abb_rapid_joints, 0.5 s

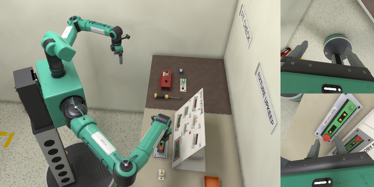R joints 81 75 -90 114 -95 84 113, 489 -411 92, -1 0 -100, 96 29 -1, 44. L joints 96 62 -84 120 97 -98 59, 484 291 228, 0 0 -100, 0 -100 0, 110. Torso joints 624. Base. Camera 41 -1209 1437, 26 65 -71, 92 -39 -2
T_ROB_R: MoveAbsJ [81.3,74.9,-89.8,114.3,-95.1,83.6,112.5], vmax, fine, tool0;
T_ROB_R: g_MoveTo 44.2;
T_ROB_L: MoveAbsJ [95.5,62.0,-84.5,120.2,97.5,-97.6,58.8], vmax, fine, tool0;
T_ROB_L: g_MoveTo 110.0;
Set_torso [624.4];
Set_base [0.0,0.0,0.0];

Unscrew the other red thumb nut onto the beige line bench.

T_ROB_R: MoveAbsJ [80.5,75.3,-90.1,113.9,-95.6,82.8,113.0], vmax, fine, tool0;
